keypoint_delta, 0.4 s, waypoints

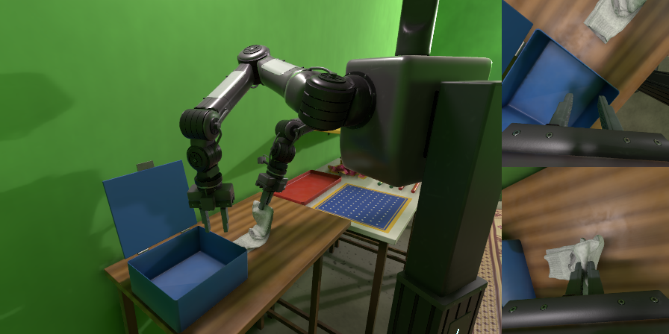R 42 448 915, -32 95 -5, 70 27 66, 7. L -94 392 675, 9 99 7, 99 -8 -13, 40. Base. Camera 1372, 0 31 95, 100 1 0

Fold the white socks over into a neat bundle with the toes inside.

R475514476497494474481494475 L500500500 B500500500
